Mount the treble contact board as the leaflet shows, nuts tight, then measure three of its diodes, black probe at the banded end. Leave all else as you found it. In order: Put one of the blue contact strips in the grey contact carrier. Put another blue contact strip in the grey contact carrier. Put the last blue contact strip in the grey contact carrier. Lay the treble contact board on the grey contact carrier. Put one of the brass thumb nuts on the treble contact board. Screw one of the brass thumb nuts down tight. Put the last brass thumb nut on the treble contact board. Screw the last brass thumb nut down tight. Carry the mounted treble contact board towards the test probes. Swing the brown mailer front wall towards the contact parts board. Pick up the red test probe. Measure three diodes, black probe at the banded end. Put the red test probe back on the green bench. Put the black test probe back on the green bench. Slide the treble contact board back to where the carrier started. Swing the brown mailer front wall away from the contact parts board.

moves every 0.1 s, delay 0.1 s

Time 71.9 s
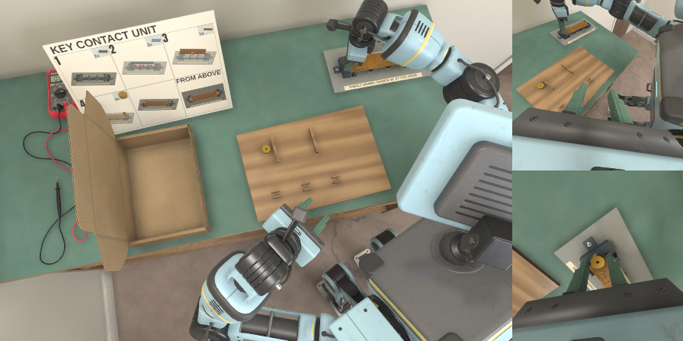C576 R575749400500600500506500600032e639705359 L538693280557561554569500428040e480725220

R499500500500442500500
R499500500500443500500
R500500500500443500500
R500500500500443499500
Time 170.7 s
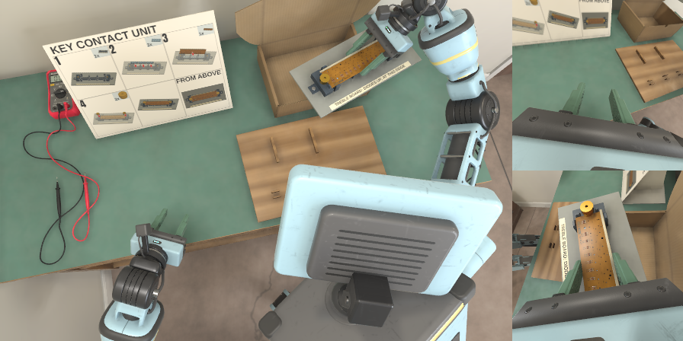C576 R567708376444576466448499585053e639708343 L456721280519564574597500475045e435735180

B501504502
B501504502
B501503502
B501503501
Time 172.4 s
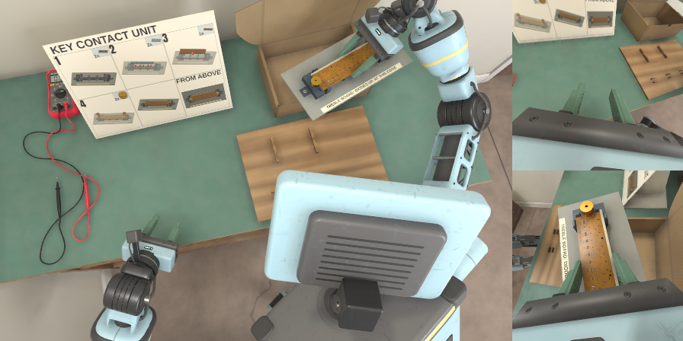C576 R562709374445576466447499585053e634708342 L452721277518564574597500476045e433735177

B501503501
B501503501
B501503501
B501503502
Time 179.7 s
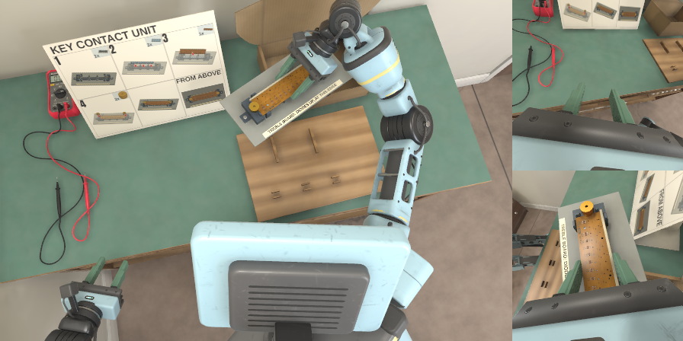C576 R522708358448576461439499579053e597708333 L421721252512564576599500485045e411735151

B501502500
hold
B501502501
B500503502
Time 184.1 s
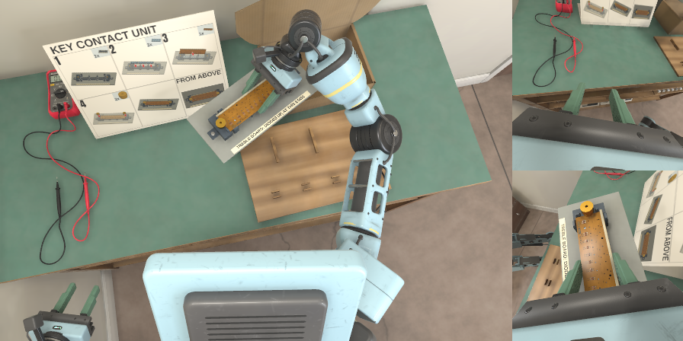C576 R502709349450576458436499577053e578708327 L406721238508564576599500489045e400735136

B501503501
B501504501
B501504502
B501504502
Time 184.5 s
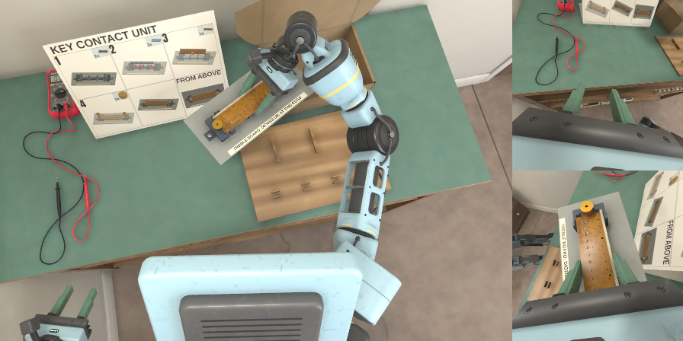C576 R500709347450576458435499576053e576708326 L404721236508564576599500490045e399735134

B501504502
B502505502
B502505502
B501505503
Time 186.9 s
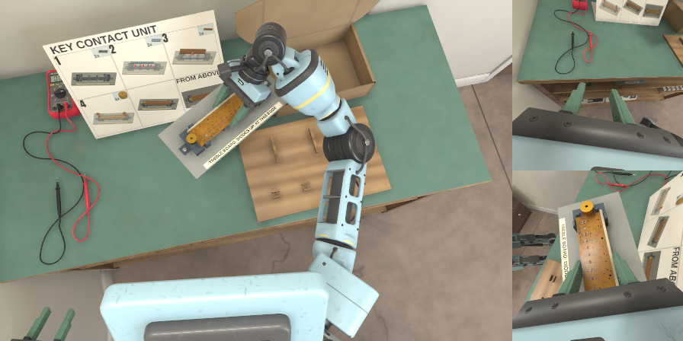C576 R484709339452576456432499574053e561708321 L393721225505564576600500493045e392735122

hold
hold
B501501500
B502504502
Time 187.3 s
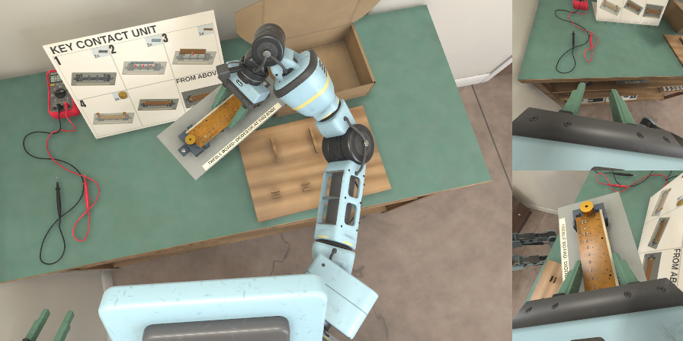C576 R484708339452576456432499574053e560708320 L392721224505564576600500494045e391735122

B502508504
B503512505
L500499497501500500500 B504513506
B504513506
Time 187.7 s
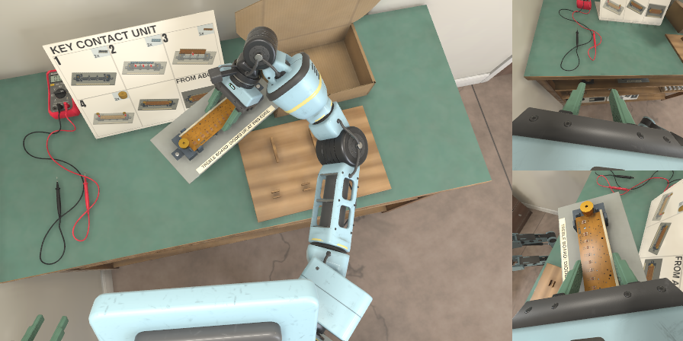C576 R479708336452576456431499573053e556708319 L389721220504564577600500495045e389735119

L500500499 B503510505
B502507503
hold
hold
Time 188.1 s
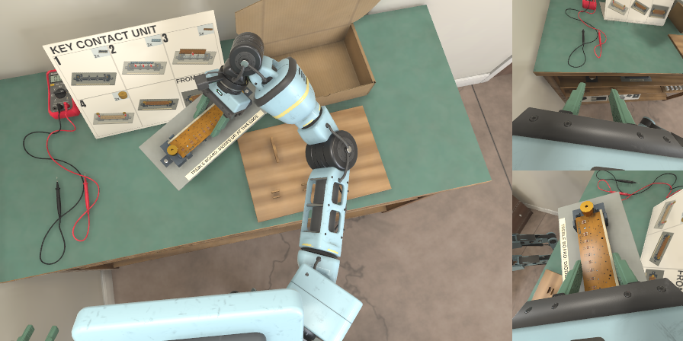C576 R473708332453576455430499572053e550708316 L385721215503564577600500496045e386735113

hold
hold
hold
hold
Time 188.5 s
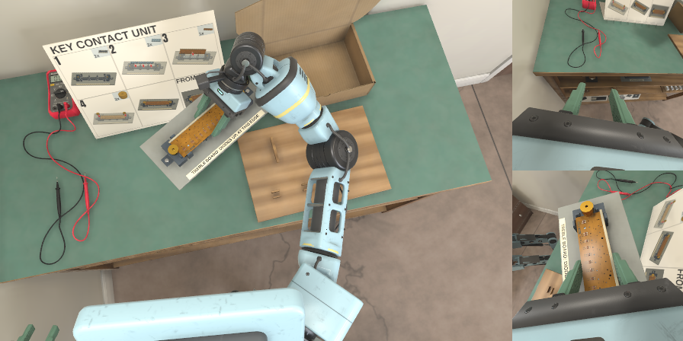C576 R473709333453576455431499572053e550708316 L385721216503564577600500496045e386735113

R502493500
hold
R499494497499501501500
R494494493499502501500
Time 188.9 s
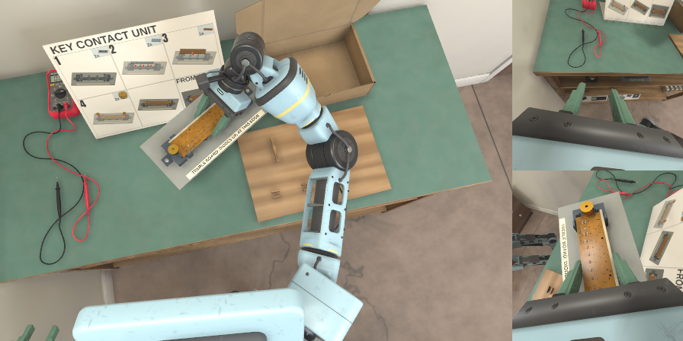C576 R473709333453576455431499572053e550708316 L385721216503564577600500496045e386735113

R490497490500504501500
R486501488500505501500
R483505486499506500500
R480508484499507500500
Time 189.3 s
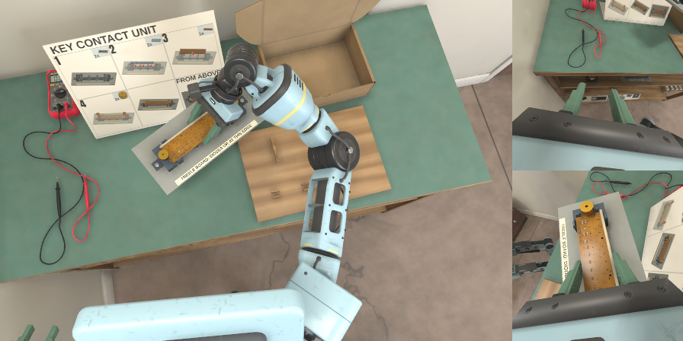C576 R466712328449576460438500578053e552709316 L385721216503564577600500496045e386735113

R476511483500508501500
R473515482500509501500
R470518481499510501500
R469521481499512501500
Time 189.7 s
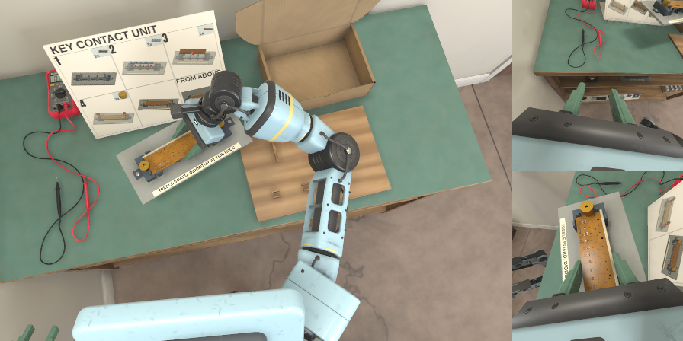C576 R454723320443576468451500587053e552713316 L385721216503564577600500496045e386735113

R471521481500512501500
R474521481500510501500
R478518482500509501500
R481516484500508501500
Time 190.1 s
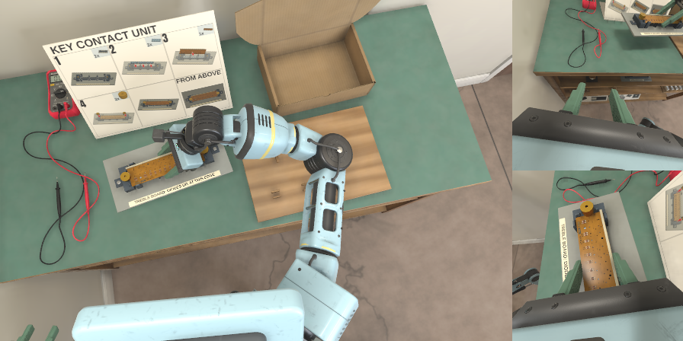C576 R441735311439576480468500595053e548717316 L385721216503564577600500496045e386735113

R485513487500506501500e491504501
R488511488500504502500e493502501
R493508492500503502500e495503500
R496505495500502501500e497503500
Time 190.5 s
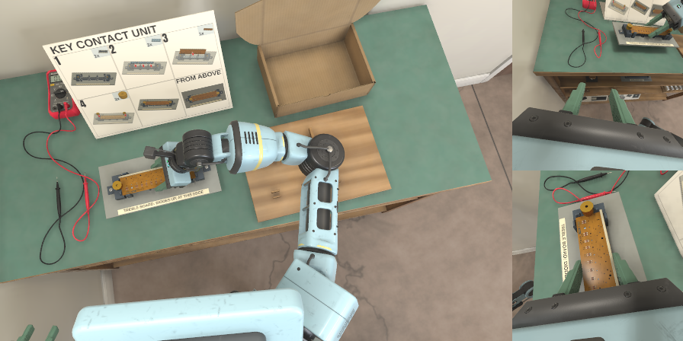C576 R436743306437576484475500597053e546719317 L385722216503564577600500496045e386735113

R499501498e499500500
hold
hold
R502491499500501502500
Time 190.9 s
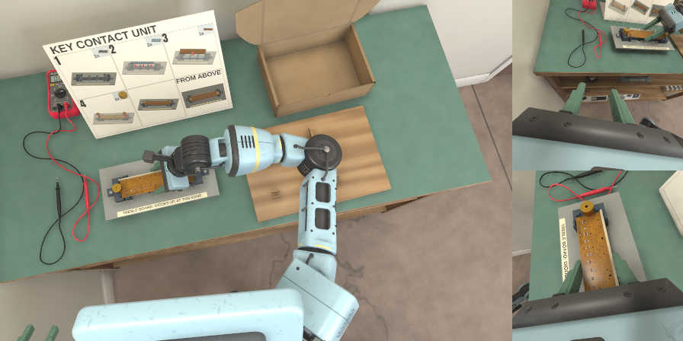C576 R435747306438577485476500597053e545720317 L385721216503564577600500496045e386735113

hold
hold
hold
R502495502501500502500
R503500504501501502500
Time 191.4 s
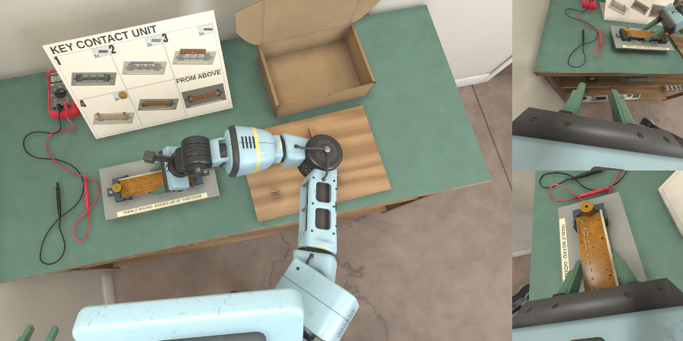C576 R435747306437576485477500597053e545720317 L385721216503564577600500496045e386735113

R504503504501502502500
R504501503
R503496502
hold
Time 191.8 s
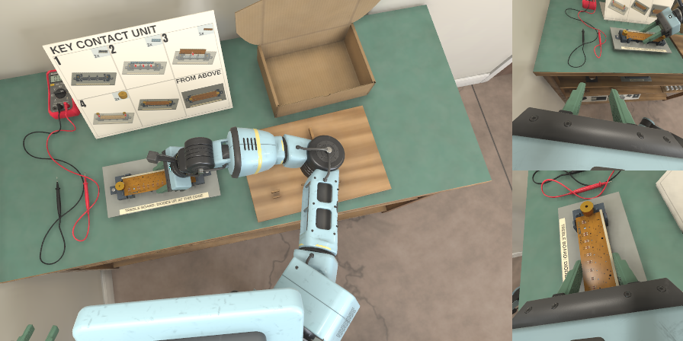C576 R435751307436576487479499598053e547721316 L385721216503564577600500496045e386735113

hold
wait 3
R501491500
hold
hold
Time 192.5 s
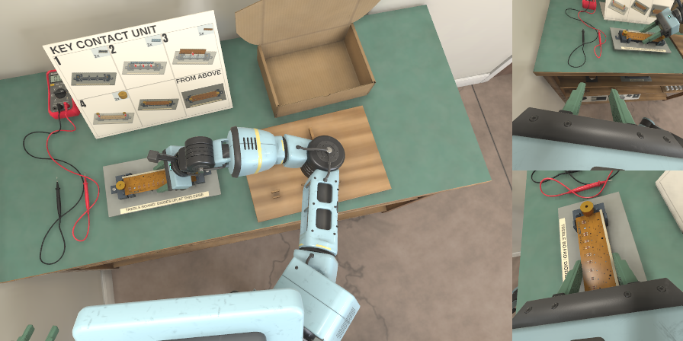C576 R435751308436576487479499598053e547721316 L385721216503564577600500496045e386735113

hold
R502492500
R502494500
R502496499
R502497499
R502497499
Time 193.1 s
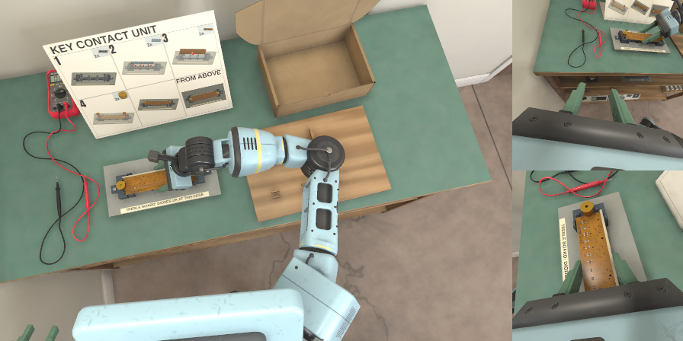C576 R435752308436576487479499598053e547721316 L385721216503564577600500496045e386735113

R502496500
R502496499
R502497499
R502499499
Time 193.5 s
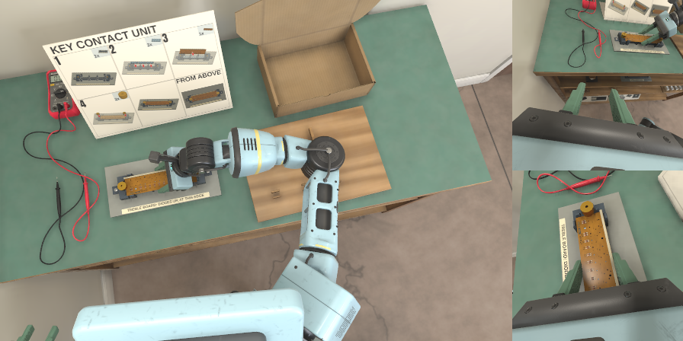C576 R435754308436576486479500598053e547722316 L385721216503564577600500496045e386735113

R502502499
R502504499
R502494500500500501500
hold
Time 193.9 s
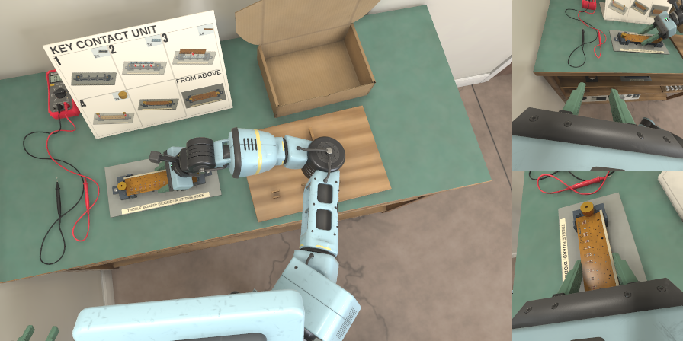C576 R435754308436576486479500598053e547722316 L385721215503564577600500496045e386735113

hold
R502494499
hold
hold
R502493499500500501500
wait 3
R501499499500500500522
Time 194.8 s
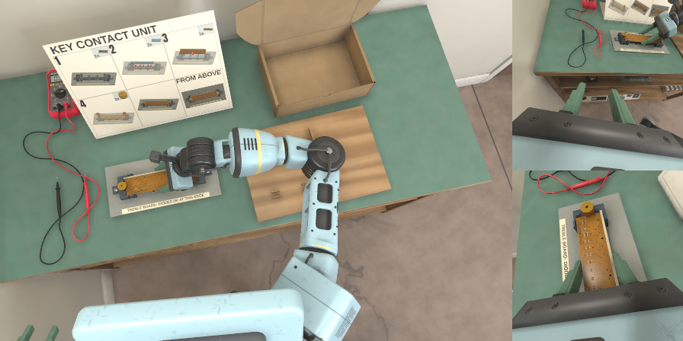C576 R435754308436575486479500598053e547722316 L385721216503564577600500496045e386735113

hold
hold
hold
R500501500500501499500
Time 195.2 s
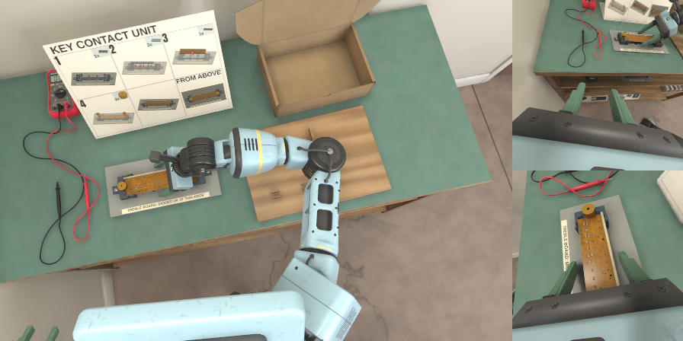C576 R436753308436575486479499598075e547722316 L385721215503564577600500496045e386735113

R497491499500503498500
R493481497498506496475
R487477496495512493500
R480477495493517490500
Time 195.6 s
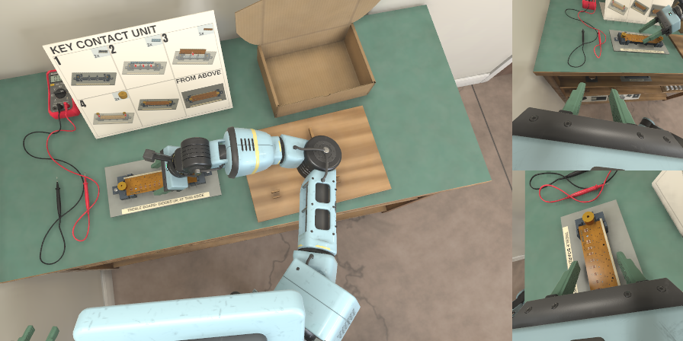C576 R432746307439579490489504599053e541721317 L385721215503564577600500496045e386735113

R475480494493521488500
R471482492494524487500
R467485491495527488500
R464490489496528490500
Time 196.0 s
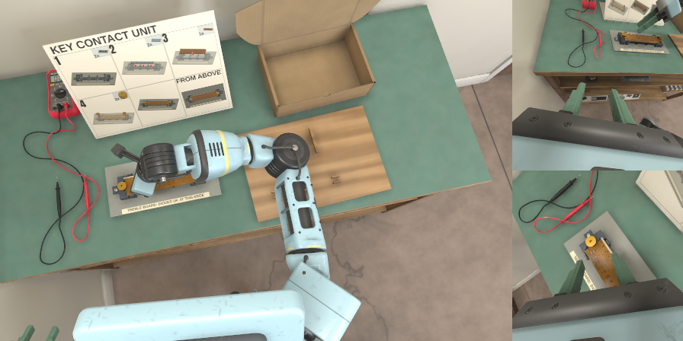C576 R422739304452587500520512597050e523717317 L385721215503564577600500496045e386735113

R458495487499529491500
R455500486503529493500e437483475
R454505484507529496500
R458508485510528499500
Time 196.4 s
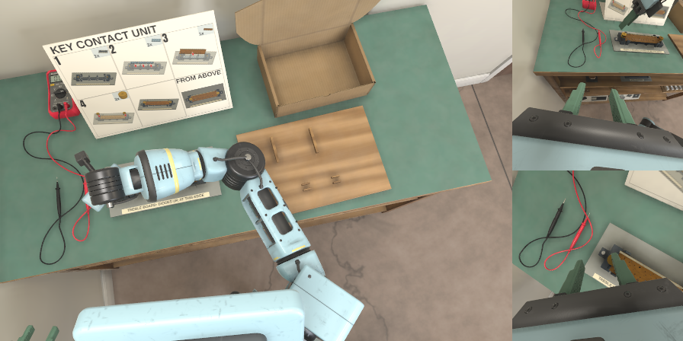C576 R403738298467592519561506579050e496711308 L385721215503564577600500496045e386735113

R466509488513526501500
R473508491516525504500
R481507494517523506500
R486507495517521507500
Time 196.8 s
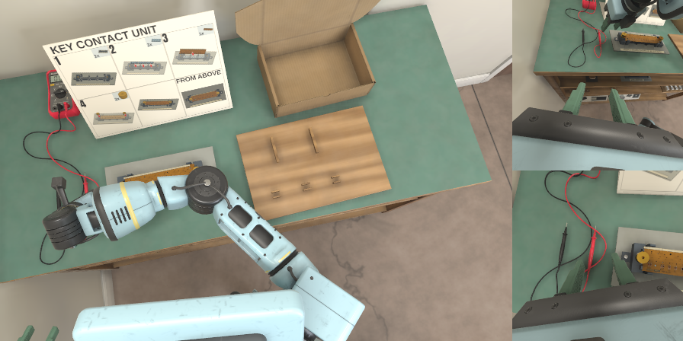C576 R389741293477585548587496549050e475708293 L385721215503564577600500496045e386735113

R490507497515518508500e480500477
R493507497513514507500e487496482
R496509499510510506500e489497486
R497510499507506504500e494501491
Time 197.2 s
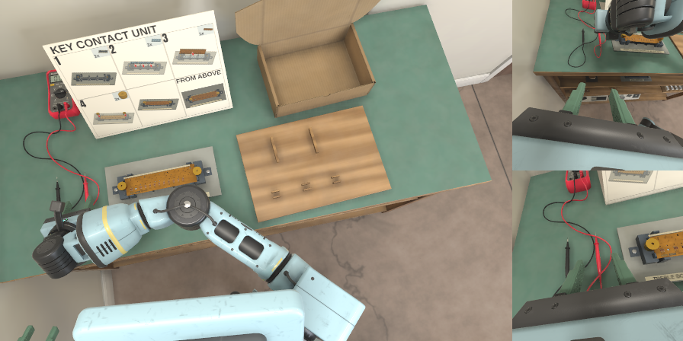C576 R385745291484568571597499523050e466707281 L385721215503564577600500496045e386735113

R499507500503503502500e496501495
hold
hold
hold
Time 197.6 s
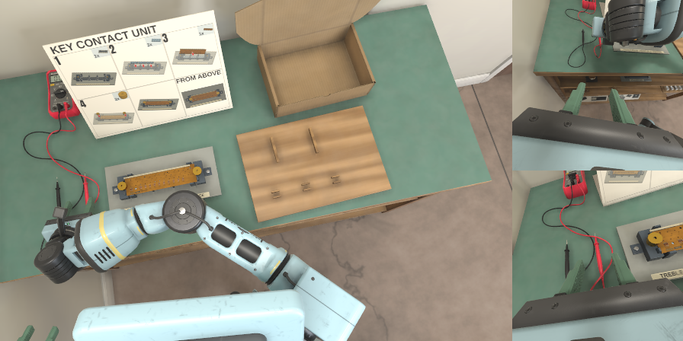C576 R385746291485566573598500520050e465707280 L385721215503564577600500496045e386735113

hold
hold
R500501500
R500503501
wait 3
